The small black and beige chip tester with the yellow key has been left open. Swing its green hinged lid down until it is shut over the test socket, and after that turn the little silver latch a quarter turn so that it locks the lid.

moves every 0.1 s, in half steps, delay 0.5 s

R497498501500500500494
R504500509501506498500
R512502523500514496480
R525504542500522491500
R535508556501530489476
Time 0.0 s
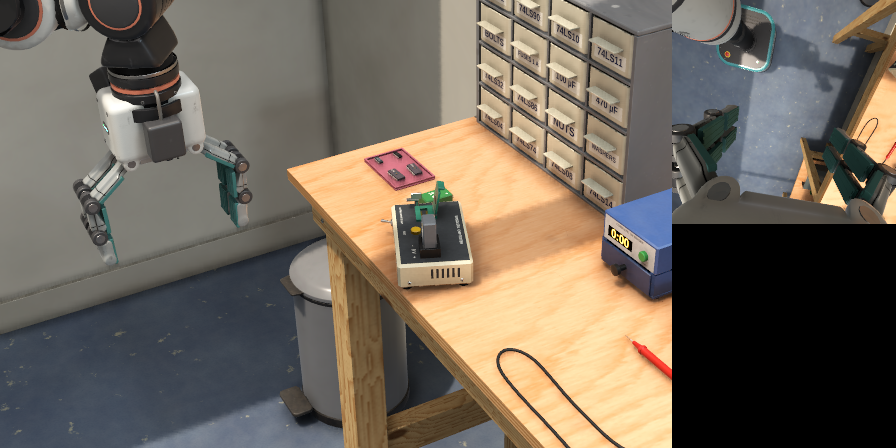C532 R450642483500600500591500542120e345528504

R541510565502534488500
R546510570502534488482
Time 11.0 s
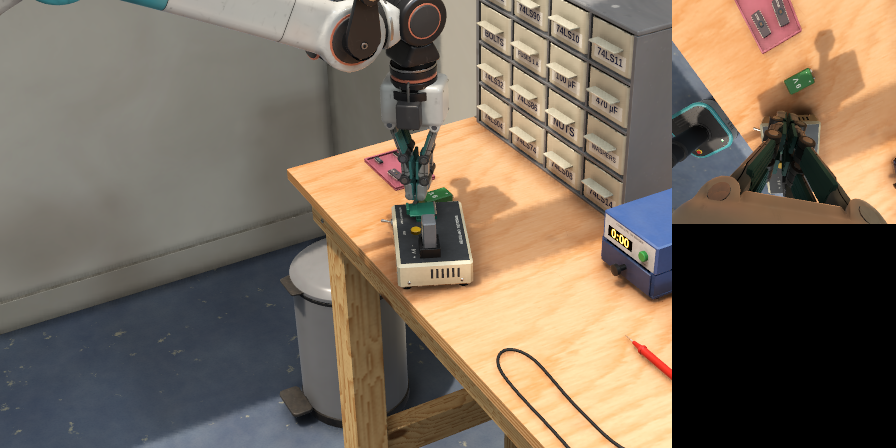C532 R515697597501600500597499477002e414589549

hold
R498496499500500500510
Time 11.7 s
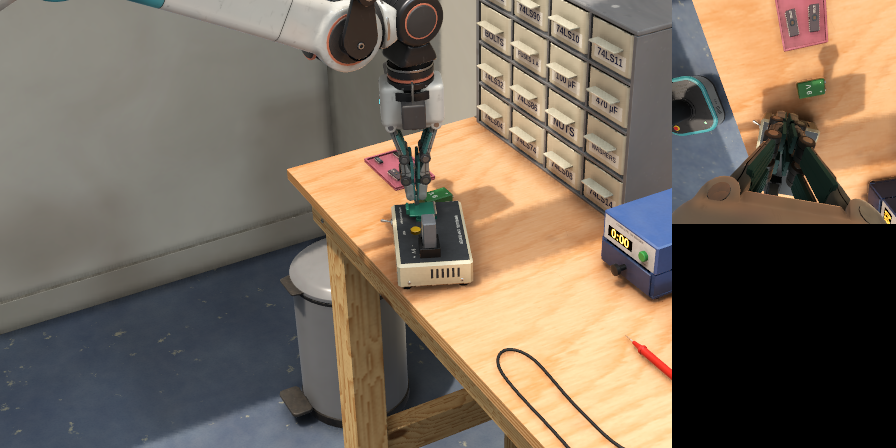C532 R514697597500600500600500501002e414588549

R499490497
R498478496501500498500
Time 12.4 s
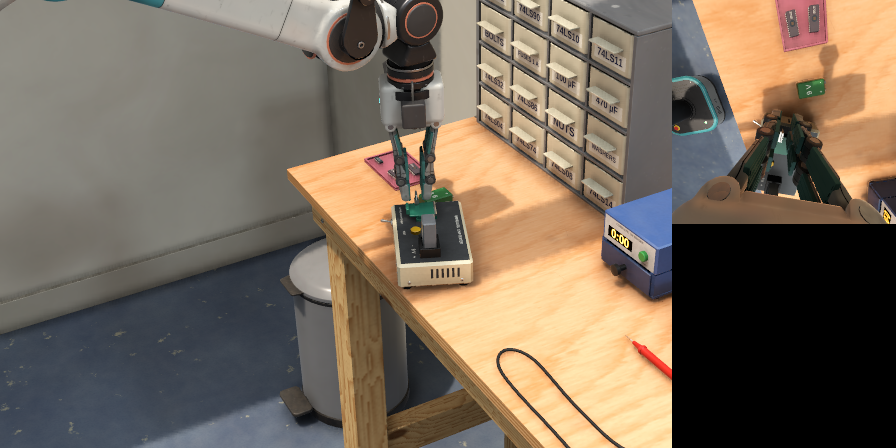C532 R514695597501600500600499501016e413586548

R468454484516500468540
R466458483515500469540
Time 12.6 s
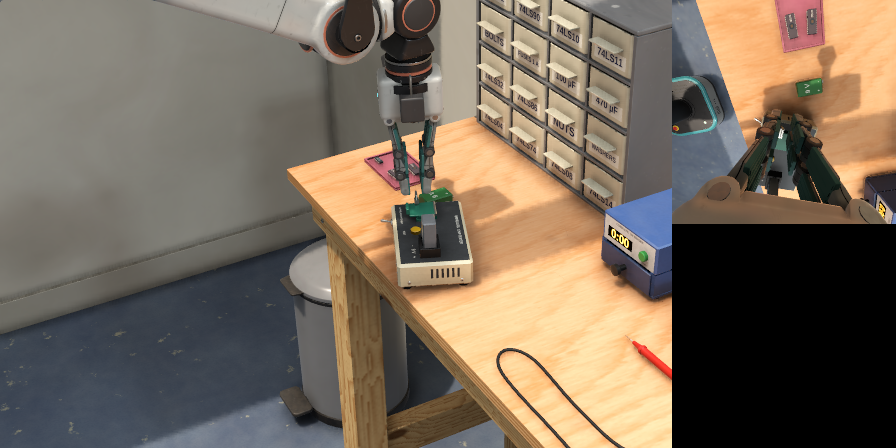C532 R514693597503600501600497501016e412584548

R462462481513500468540
R462466481512500470540
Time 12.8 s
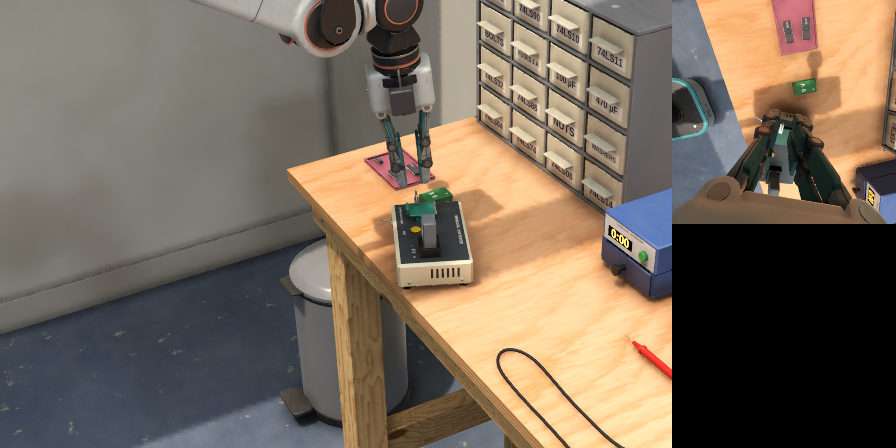C532 R513688596512599505599488501027e408575546

R466470483513500473540
R475478488509500480540
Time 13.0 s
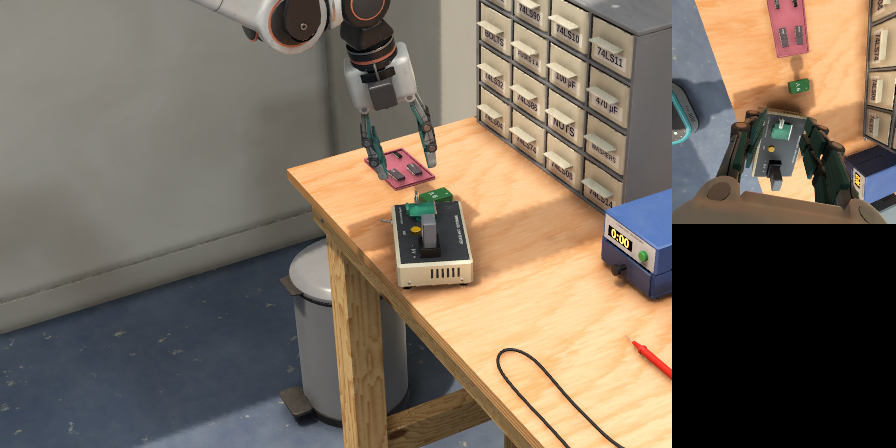C532 R509682595527595512596472500056e398561541

R482484492505500487538
R489490496504500493500
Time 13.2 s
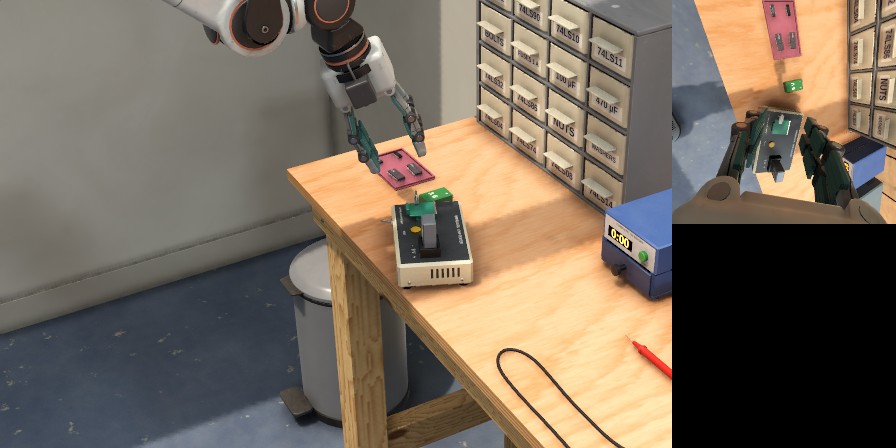C532 R506679593536592516593464498056e395557540

hold
hold
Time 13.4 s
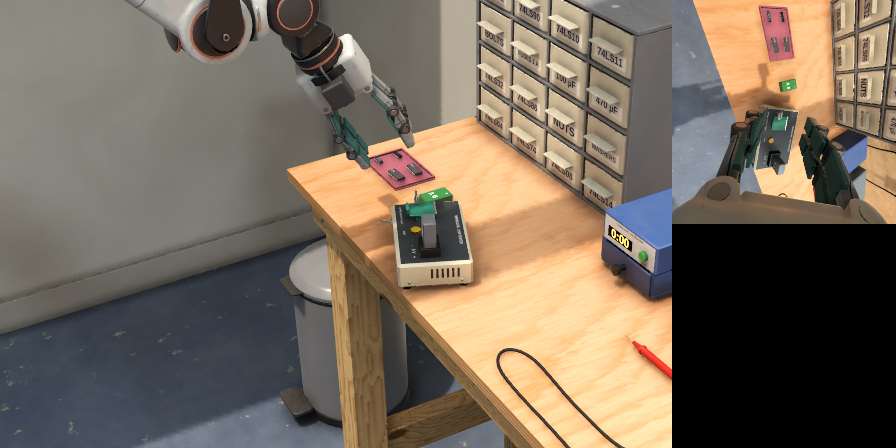C532 R502675591546586521588453496062e389551537

hold
hold
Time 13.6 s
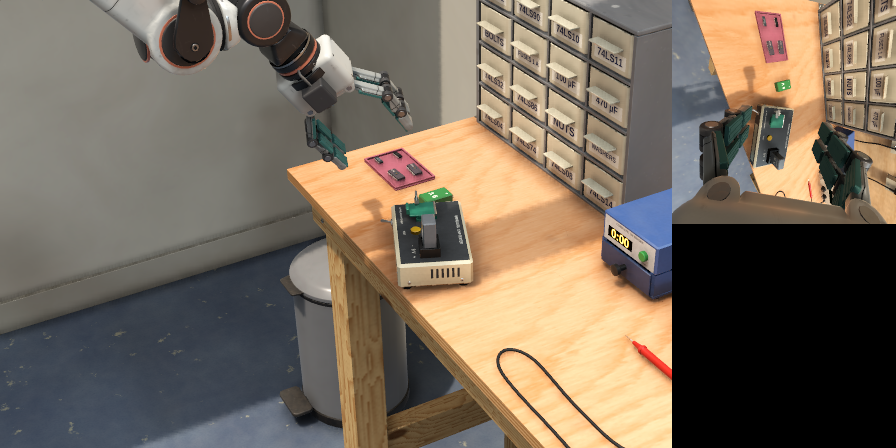C532 R499673590554581524584446494102e386548536

hold
hold
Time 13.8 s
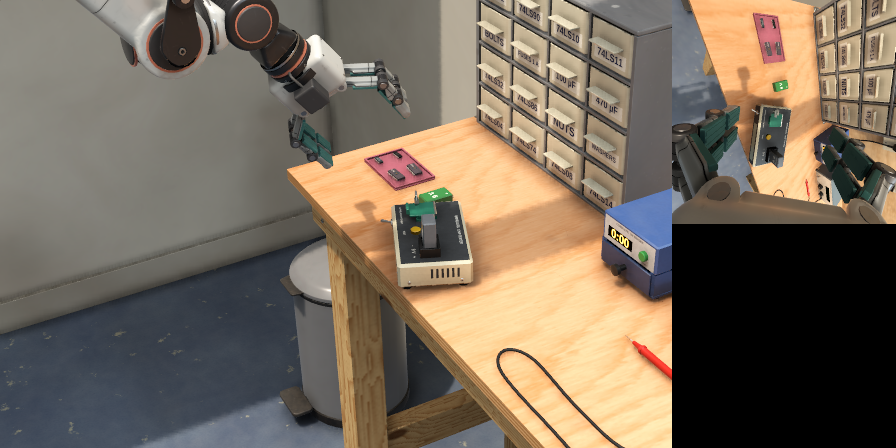C532 R498672589556579525582443493120e385547535

hold
hold
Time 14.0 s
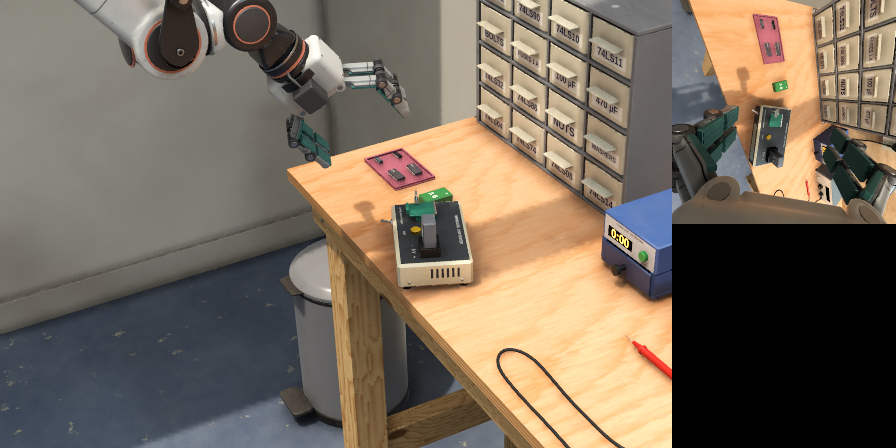C532 R498672589556579525582444493120e385547535

hold
hold
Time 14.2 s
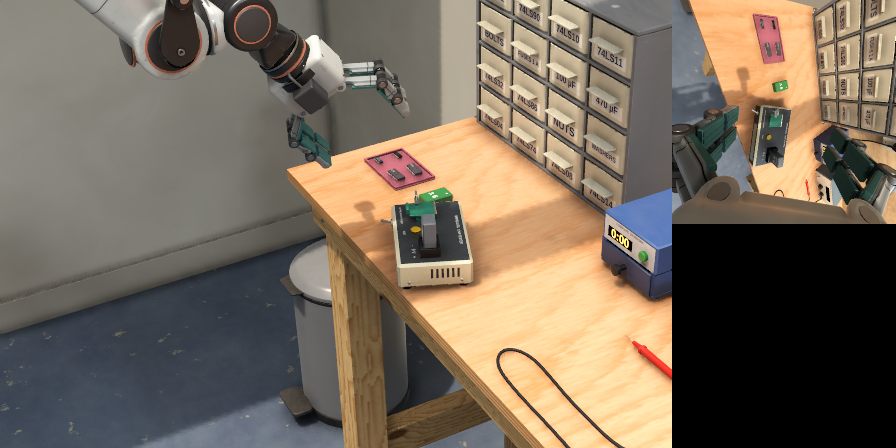C532 R498672589556579525582444493120e385547535

hold
hold
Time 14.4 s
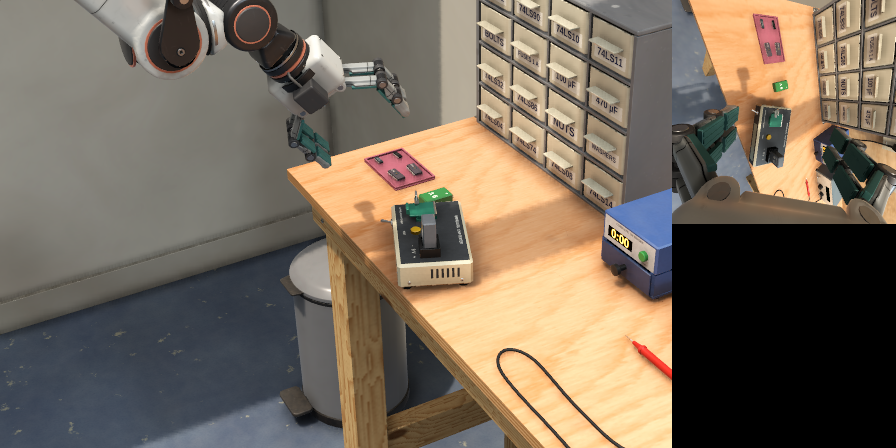C532 R498672589556579525582444493120e385547535

hold
hold
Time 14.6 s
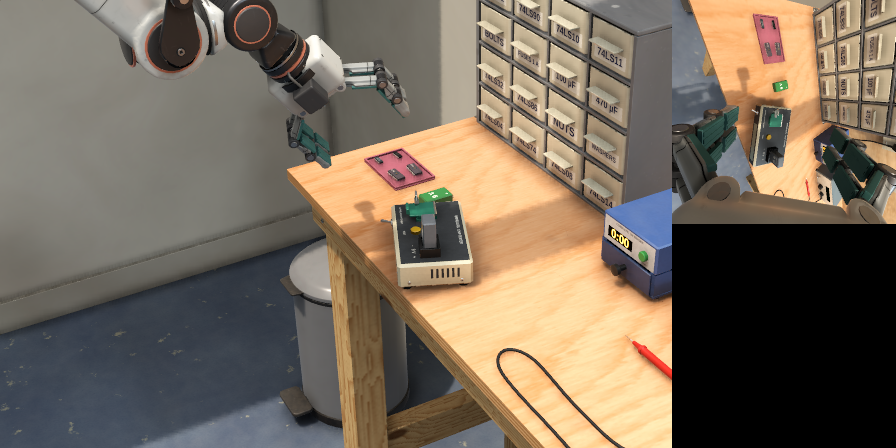C532 R498672589556579525582444493120e385547535

hold
hold
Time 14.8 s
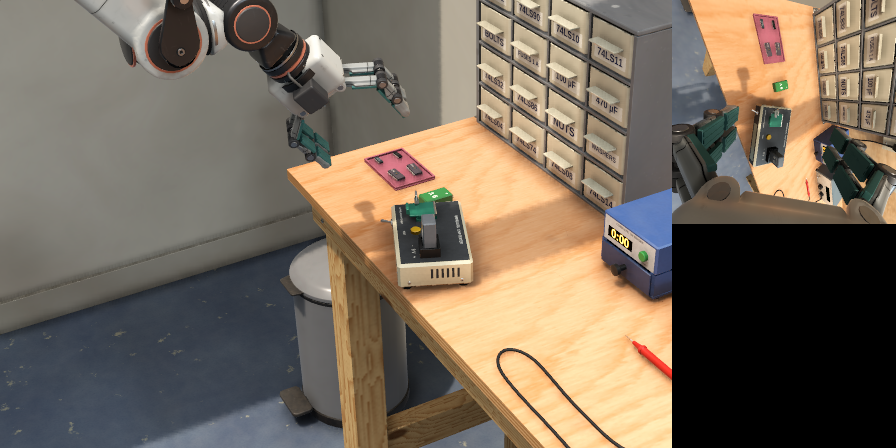C532 R498672589556579525582444493120e385547535

done
